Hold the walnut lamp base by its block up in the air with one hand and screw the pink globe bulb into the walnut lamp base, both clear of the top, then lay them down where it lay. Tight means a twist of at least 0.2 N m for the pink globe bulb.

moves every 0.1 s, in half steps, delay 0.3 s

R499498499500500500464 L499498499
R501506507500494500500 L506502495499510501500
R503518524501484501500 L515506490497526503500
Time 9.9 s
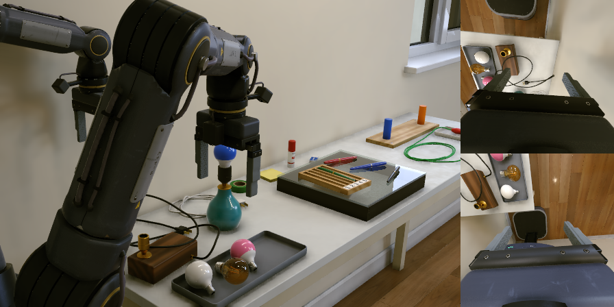C520 R502599489500600500573500432110e483525414 L429606561500600500427500568110e371526512

R507534544501474501500 L528512483493546504500
R511548560503462500500 L538518477487564503500
R513556572503454500500 L544522474486578502500
R512560577506452500500 L547526475484584500500
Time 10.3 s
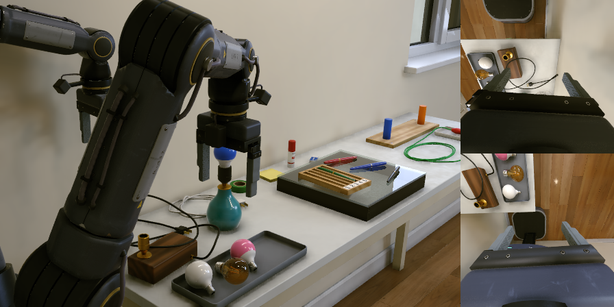C520 R503603494499600500580501440086e486527420 L432608559498600497442501581110e374527515

R512562577506452500500 L547528477483584499500
R512562577504450499500 L545530479480584499500
R512564580504450499500 L547534480478584496500
R512564577506452500500 L544536483478582493500
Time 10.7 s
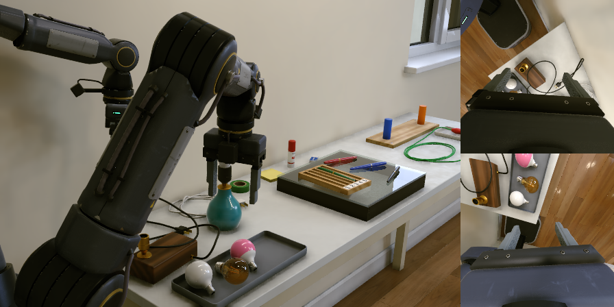C520 R507619513498600502597503478074e493534436 L444614553491599487508514599110e383531523

R511564576506450500500 L542538487478582490500
R514566576507450499500 L542540490475584487500
R513562572506454498500 L539542492472582487500
R510560566506456498500 L537544494472580487500
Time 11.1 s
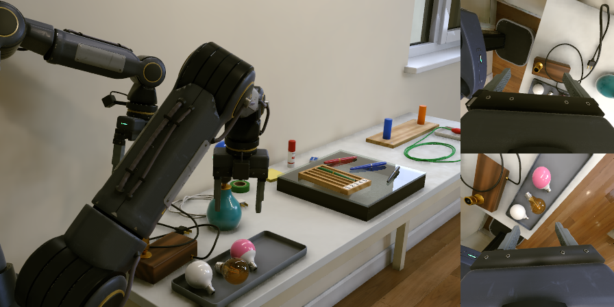C520 R510632529496600504599503512074e499548453 L453622550485596478560526576110e393540533

R508554554506460498500 L534546496473578484500
R509546543504468499500 L533548501469580480500
R504532531504476499500 L530546503470574478500
R502524520504484499500 L525544504471568480500
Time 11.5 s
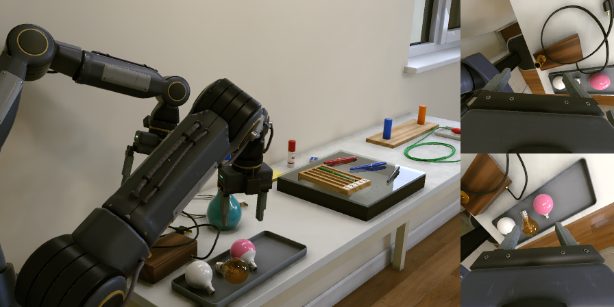C520 R513647545495600506588501547074e502563466 L462633549477592468595528511110e404553542

R502514511501490499500 L520538504474560480500
R502508506501494499500 L515534505477550483500
R499502501 L511524504484536488500
L508516501489524491500
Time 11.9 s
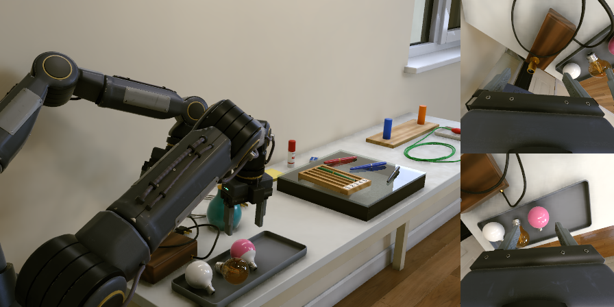C520 R513652549495600507582500557074e502571471 L468643551473588460591510460110e412568548

L503510500492516494500
L500506500496510496500
hold
L500498497
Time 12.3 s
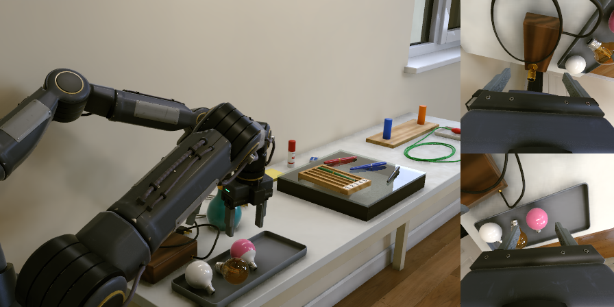C520 R513652550495600507582500557074e502571471 L469646551471586458583501444110e415574550

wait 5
R497498497 L499498496
hold
hold
R500500497
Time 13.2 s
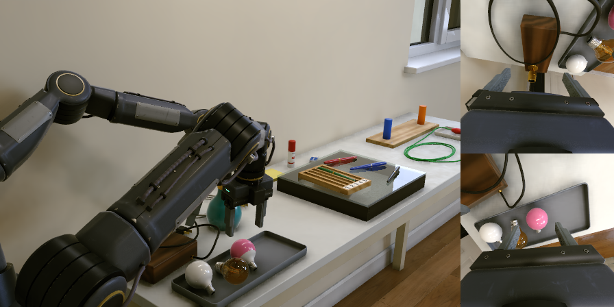C520 R513652550495600507582500557074e502571471 L469646552471586458582500443110e415574550

R500508497 L499506499
R500520497500498500500 L499518499
R500536497 L499536499
R499548499500498500500 L497552497
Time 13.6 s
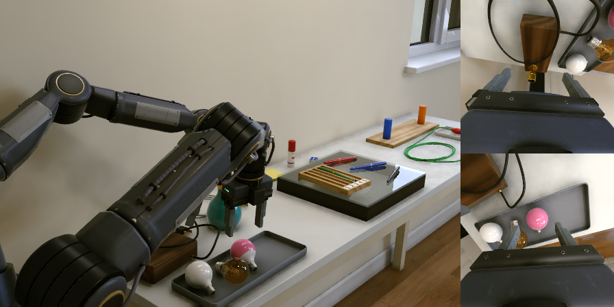C520 R513653549495600507582500557074e502571471 L469648551471586458582500443110e415575550

R497552500 L499556496
R499550501 L498558494
R497540500 L496552496500500500500
R497530500 L495546494
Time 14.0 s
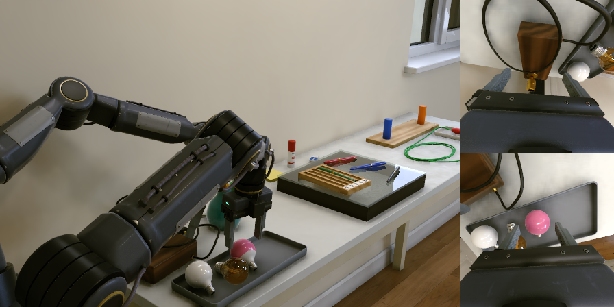C520 R513664550495600507581500558074e502576473 L469659551471586458582500443110e417580551

R497520500 L496538493
R499512499 L498530494
R499504499 L497518497
L497510497
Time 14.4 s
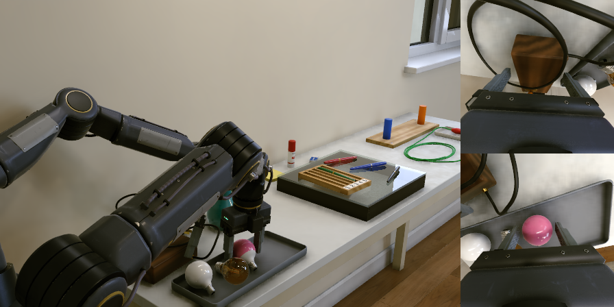C520 R513670550495600507581500558074e502581475 L469669550471586458582500443110e418585552

hold
hold
R499498499500500500482 L499498499500500500460
L500498497500500500460
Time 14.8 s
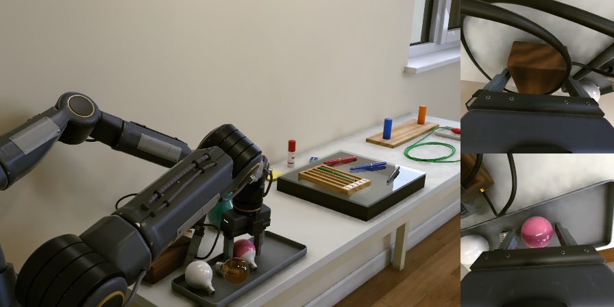C520 R513671550495600507581500558074e502581475 L468671550471586458582500443110e418587552

L500498497500500500460
hold
L499498499500500500460
L499498499500500500460
L499498499500500500490
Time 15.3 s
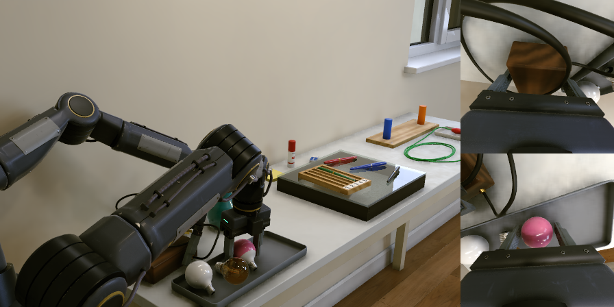C520 R513671550495600507581500558060e502581475 L468671550471586458582500443085e418587552

R500498497500500500497 L499498499500500500490
L499498499500500500490
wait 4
R497478497
R497454497501500501500
R493430495509500508500
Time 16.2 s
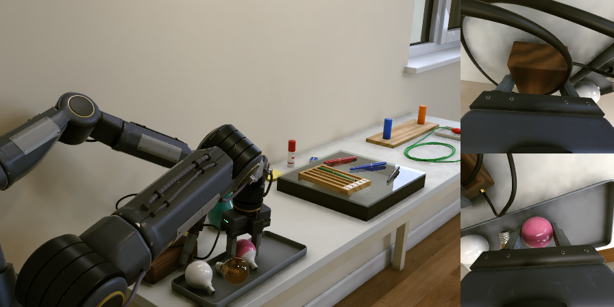C520 R513671550495600507581500558058e502581475 L468671550470586458582500443080e418587552

R488414495518500514500 L500496497
R483400493530500522500 L500484497
R478396490538498528500 L500470497
R471392483542498532500e558462400 L502450496
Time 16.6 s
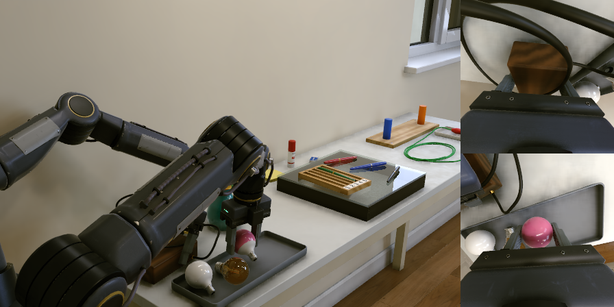C520 R512660550491599512581500558058e505572469 L468671550470586458582500443080e418587552

R463394479543498534500 L503438495500498500500
R459398472543498534500 L509430492500486500500e486474499
R453402465542498532500 L515430487500474500500e486474499
R446410457542500532500 L525438480499466501500
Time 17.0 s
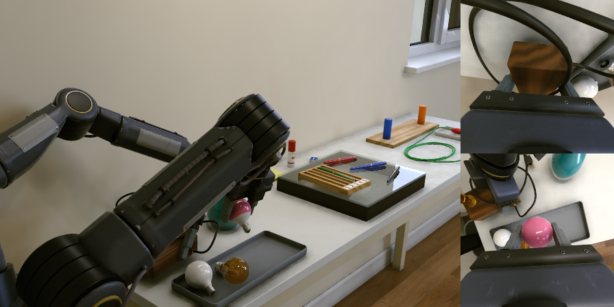C520 R506637548472588539581500559058e516561447 L469664550471586458582500443080e417581552

R441418451542500532500 L537448473499464501500
R439434447542498532500 L544462469500464500500
R441452448536498529500 L543476467499468499500
R449474452527498521500 L539486471499474499500
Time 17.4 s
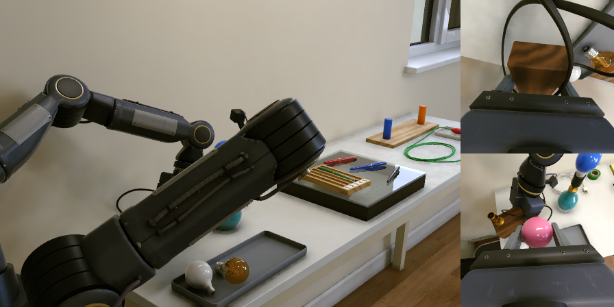C520 R494615538452558565581500559058e523560424 L475649546482586452594500465080e414575551

R457490458516498512500 L533490476500478500500
R467500468508500506500 L524494482500484500500
R476506479 L515496487499490499500
R487506488 L507496493499494499500
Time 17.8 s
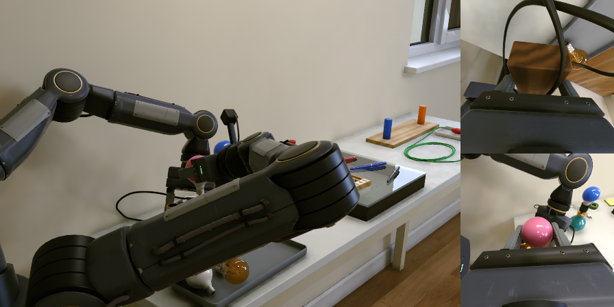C520 R484608529444537574580500560058e530570409 L483646540492586449599500484080e415573549

R492504494 L503496497
R495502497 L500496497
L499496499499500501500
hold
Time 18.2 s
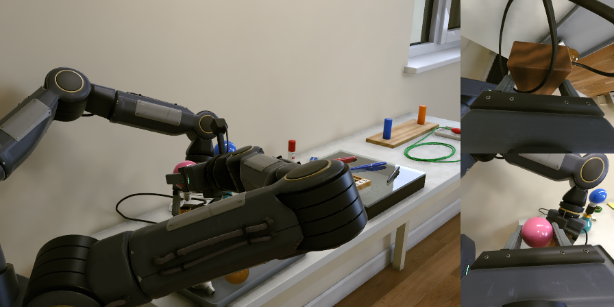C520 R479609525444534575580500560058e530571407 L486646538496586449600500491080e416573549

hold
hold
hold
hold
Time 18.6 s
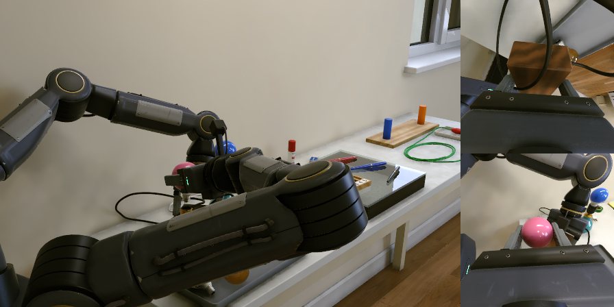C520 R479610525444534575580500560058e530571407 L486646538495586449600500491080e416573549

L497496500
hold
hold
hold
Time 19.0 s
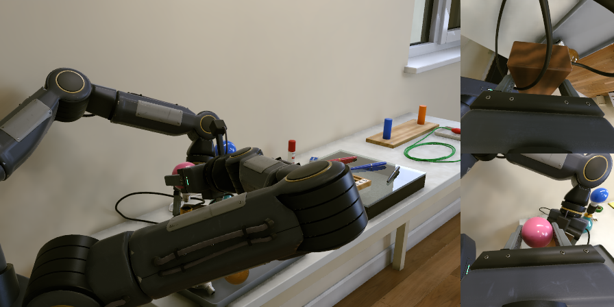C520 R479610525444534575580500560058e530571407 L486646538495586449600500491080e416573549

hold
R497502500
R497506500501500501500
R497510500
R499514499501500501500
R497514497
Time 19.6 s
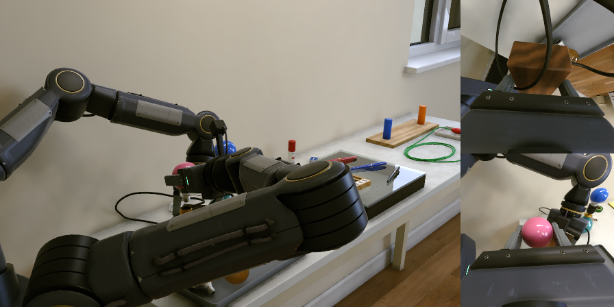C520 R479610525444534575580500560058e531573407 L486646538495586449600500491080e416573549

R497512497
R499512499
R499510499
R497508500
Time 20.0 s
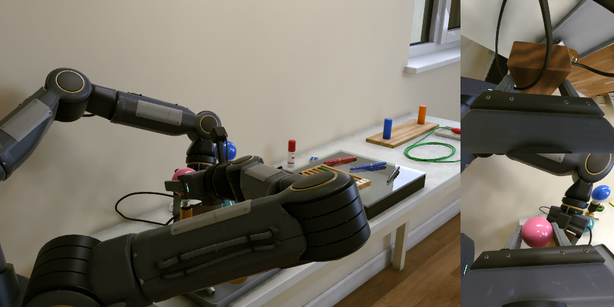C520 R479613525443533575580500560058e532576407 L486646538495586449600500491080e416573549

R497506500
hold
hold
R499500499
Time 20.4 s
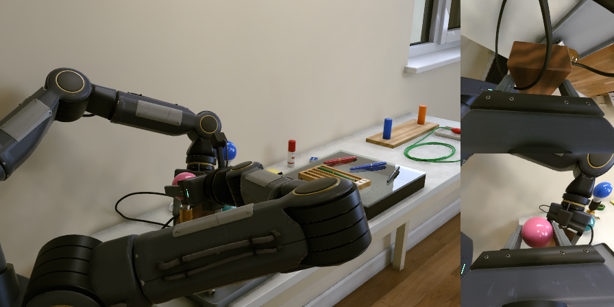C520 R479616525443533576580500560059e533577408 L486646538495586449600500491080e416573549

hold
R499500499500500500516
hold
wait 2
R497498500499500499500
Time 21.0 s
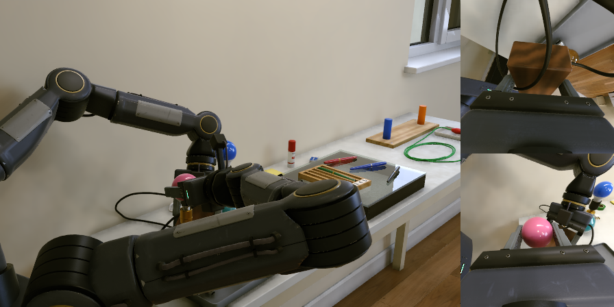C520 R479616525443533576580500560065e533578408 L486646538495586449600500491080e416573549

R497500497489500491500
R499504496477500483500
R499504496467500475500 L496496498
R499504496462496467500
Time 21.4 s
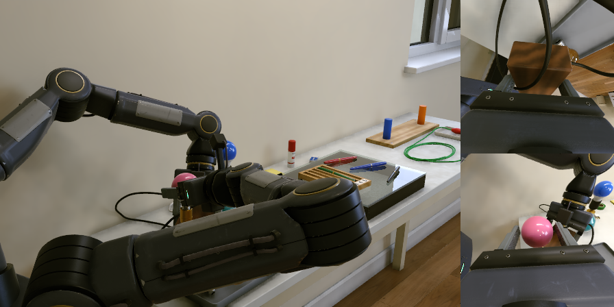C520 R479617525445540573580500560074e531573409 L486646538495586449600500491080e416573549

R500502494466484450500
R505502493473468436500
R506502492476450431500
R506502492477436429500
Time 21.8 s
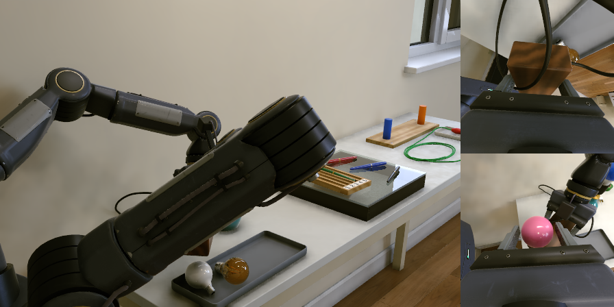C520 R479618524455568558576495565074e515548418 L486646538495586449600500491080e416573549

R505500493480424435500
R502500493478414442500
R502502493479410452500
R500500494480408462500
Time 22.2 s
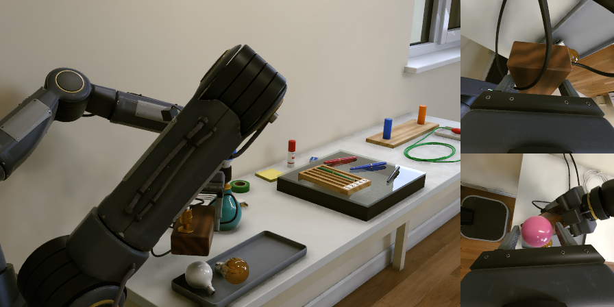C520 R481618523478593528530479593074e505541432 L486646538495586449600500491080e416573549

R500500494485412474500
R499500496488418484500
R499500496495430491500
R499500499499444496500
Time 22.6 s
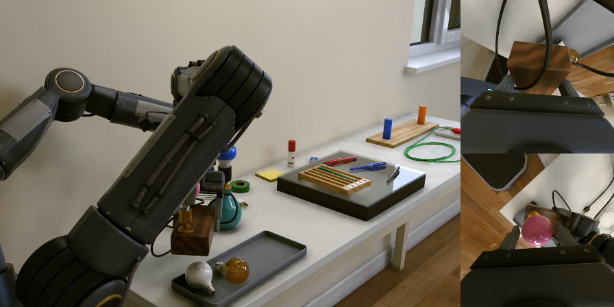C520 R482618522496600505459494591074e503545444 L486646538495586449600500491080e416573549

R499500499500468500500
hold
hold
hold
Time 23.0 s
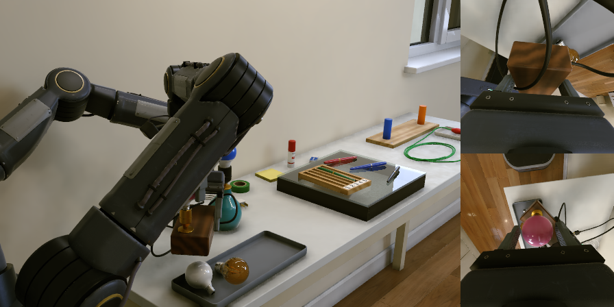C520 R482618522499600501426498567074e504547447 L486646538495586449600500491080e416573549

R499498499500500500493
R497498500500500500482
hold
R499498499
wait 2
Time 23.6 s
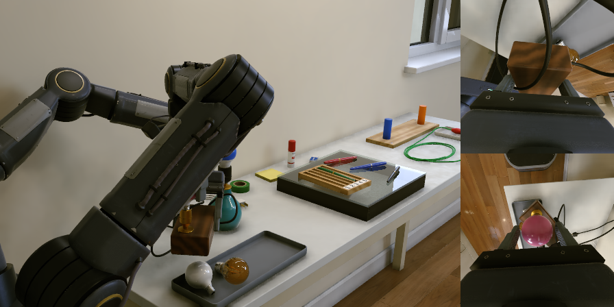C520 R482618522499600501425498567074e504548447 L486646538495586449600500491080e416573549

hold
R499500499501506499496
R499500499500536500500
R499498499499572501500
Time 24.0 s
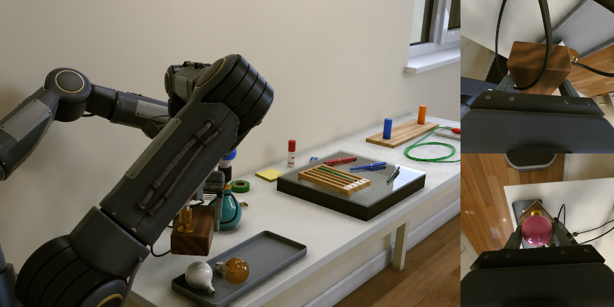C520 R482618522499600501425498567059e504548447 L486646538495586449600500491080e416573549

R499498499499598501500
R499500499500610500500e484486500
R499500499501612501500
R499500499500614503500
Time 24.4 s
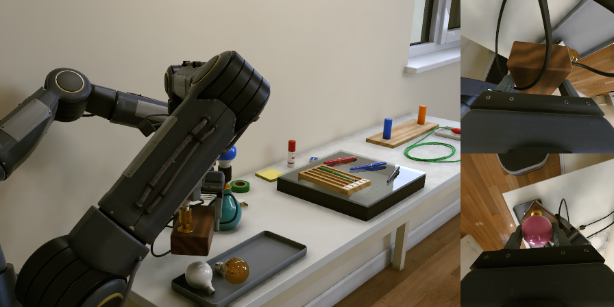C520 R482618522499600501466499594058e500545447 L486646538495585448600500491080e416573549

R497500500500618503500
R497500500499614501500
R500500500499616501500
R500500500500618503500
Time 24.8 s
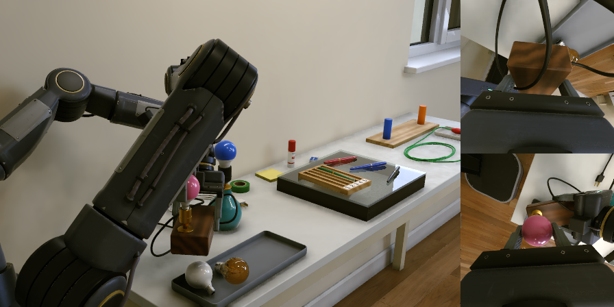C520 R482618522499600501540499592058e496541446 L486646538495585448600500491080e416573549

R500500500500618503500
R497500500500618503500
R499500501500616503500
R500500500500616503500
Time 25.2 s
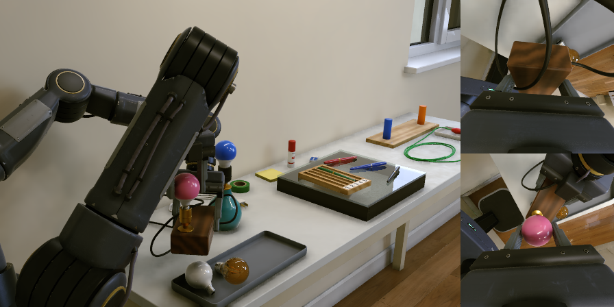C520 R482618522499600501599500516058e489537446 L486646538495585448600501491080e416573549

R500500500500616503500
R500500500500614503500
R500500500500618503500
R500500500501616501500
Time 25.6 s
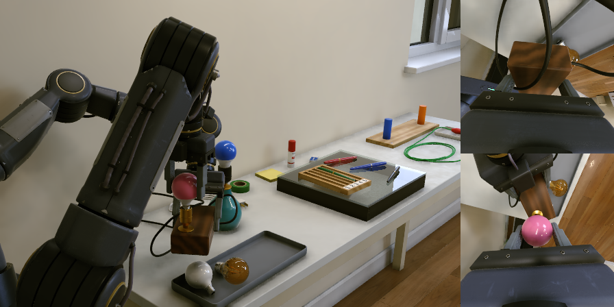C520 R482618522500600501582501442058e483534447 L486646538495585448600501492080e417573549

R500500500501616501500e480494504
R500500500501614501500
R503500500501618501500
R501500499500610500511
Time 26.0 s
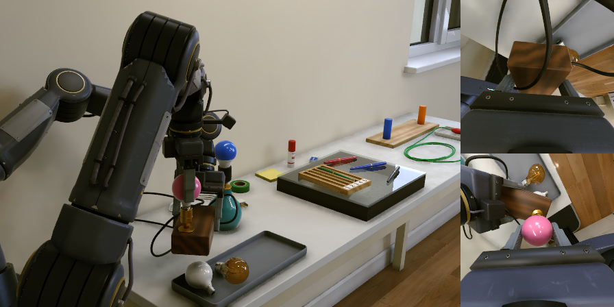C520 R481619522499600500496500400058e477532448 L486646538495586449600501492080e416573549

R501498499500582500500
R500500497500548500500
R500500497501524499500
hold
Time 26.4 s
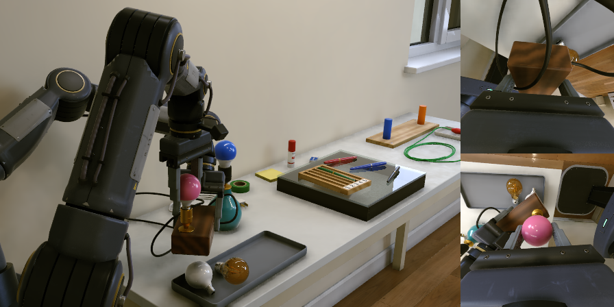C520 R482619522499600501427500431058e471531449 L486646538495586448600501492080e416573549

R499498499
hold
hold
hold
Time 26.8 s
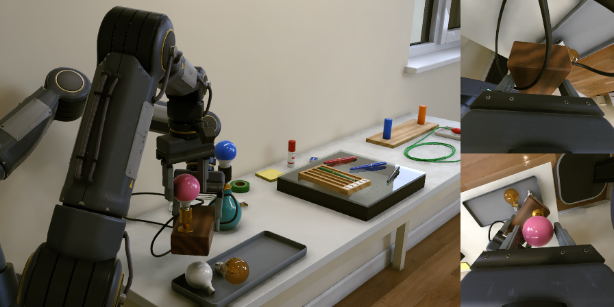C520 R482619523499600502420500440069e470531449 L486646538495586449600500491080e416573549

hold
hold
R500498497
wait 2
R499498496
hold
R499498499500494500500
R499500499500462500500
R500500497500428500500
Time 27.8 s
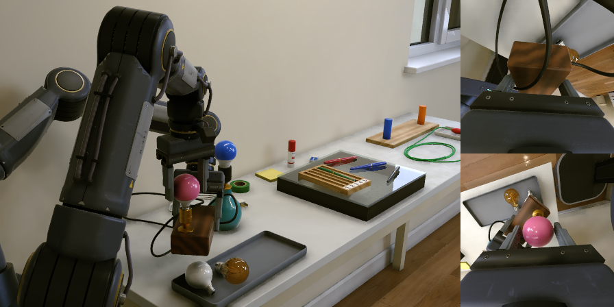C520 R482619522499600502421500439069e470531449 L486646538495586449600500491080e416573549

R502498496501406499500
R500498497501392499500
R499498499500386497500
R499498499501384499500
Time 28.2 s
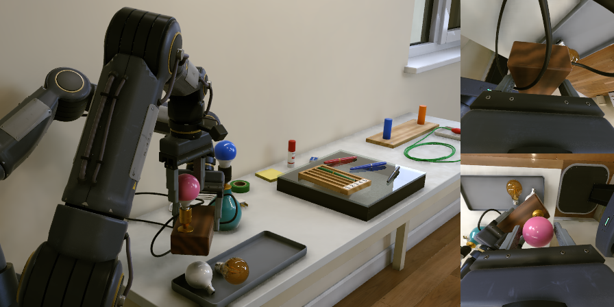C520 R482619522499600502468501405069e474531448 L486646538495586449600500491080e416573549

R497498497501384499500
R500500497501384499500
R499500499501384499500
R499498499501384499500
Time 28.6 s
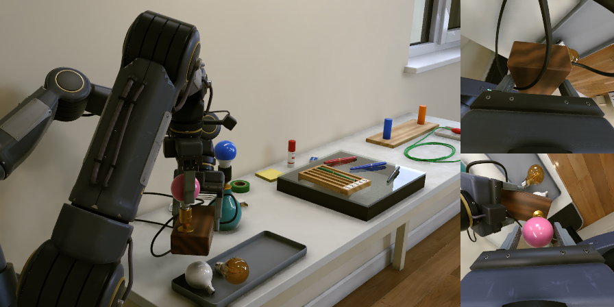C520 R482619522499600501543502410069e481533447 L486646538495586449600500491080e416573549

R499498496500386497500e534516499
R500500497502384496500
R499500499501384499500
R497498497501382499500
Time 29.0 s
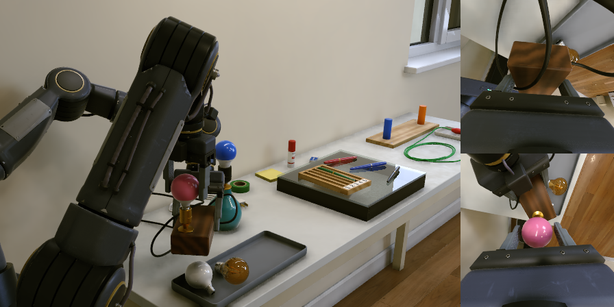C520 R482619522499600501597501477069e487536447 L486646538495586449600500491080e416573549

R499498499501386499500
R500498497501384499500
R500500497501382499500
R499500499503382497500
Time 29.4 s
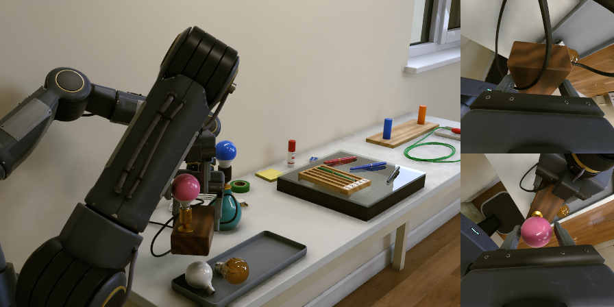C520 R482619522499600501573500568069e493539446 L486646538495586449600500491080e416573549

R499498499502384496500
R497498497500386497500
R499500499501386499500e529528506
R500500497501390499487
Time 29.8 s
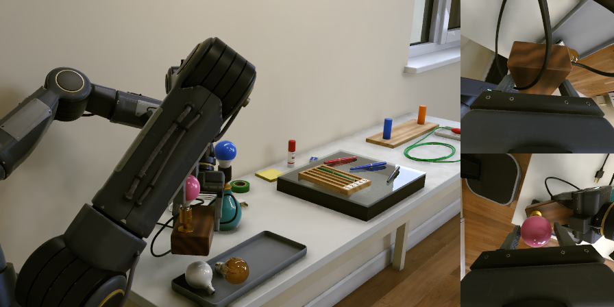C520 R482619522499600501492498600069e499543446 L486646538495586449600500491080e416573549

R500498497501418499500
R499498499501452499500
R497498497500478500500
hold
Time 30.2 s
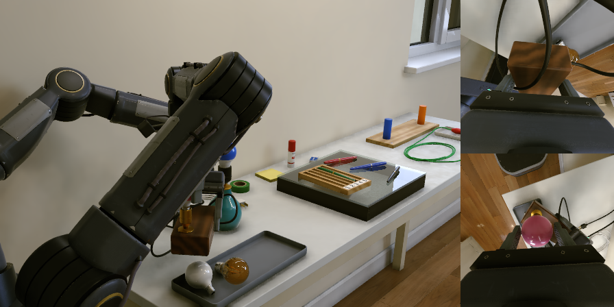C520 R482619522499600502429498571069e504547447 L486646538495586449600500491080e416573549

hold
hold
R499498499500500500497
R499498499500500500497
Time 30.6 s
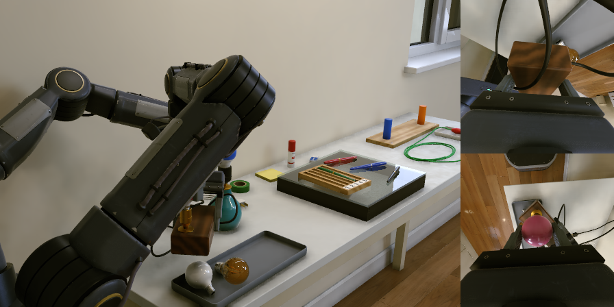C520 R482619522499600501425498566059e504548447 L486646538495586449600500491080e416572549

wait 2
R500500497500538500500
R500500497500576500500
R499498499500598500500
R499498499499612501500
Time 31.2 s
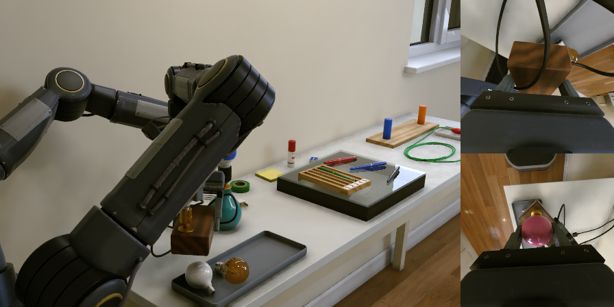C520 R482619522499600501433498574058e504547447 L486646538495586449600500491080e416573549

R499498499500616503500
R499498499499618501500e480486502
R499498499499616501500
R499500499499616501500
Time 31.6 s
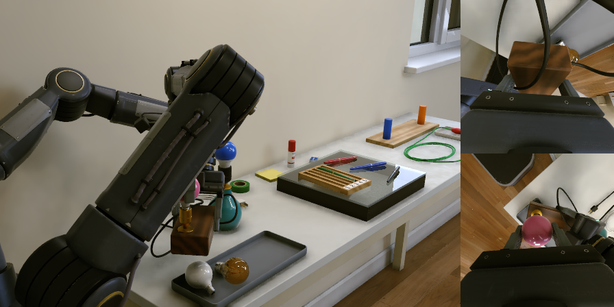C520 R482619522499600501508499600059e498542446 L486646538495586448600500491080e416573549

R499500499499616501500
R499500499500618503500
R499500499500614503500
R499500499499616501500
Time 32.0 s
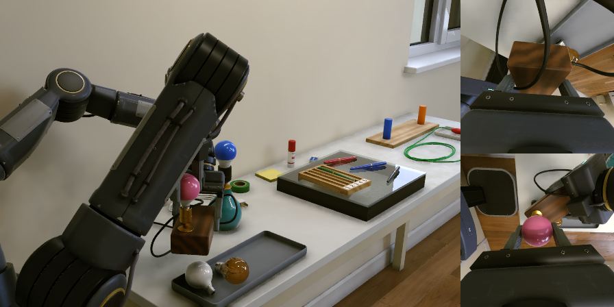C520 R482619522499600501576500565059e493539446 L486646538495585448600501491080e416573549

R499500499499616501500
R500500500500618503500
R500498500500618503500
R500498500500616503500
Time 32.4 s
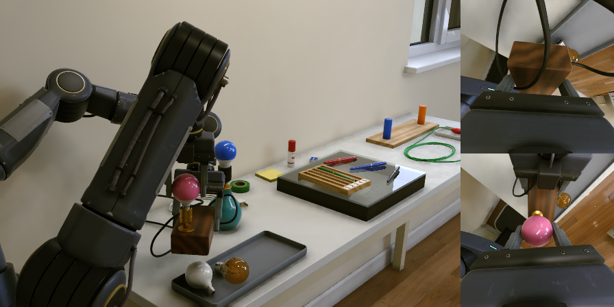C520 R482619522499600501599501484059e486535447 L486646538495585448600501491080e416573549

R500500500500616503500e480496504
R500500500500616503500
R501498499501616501500
R501498499500616500500
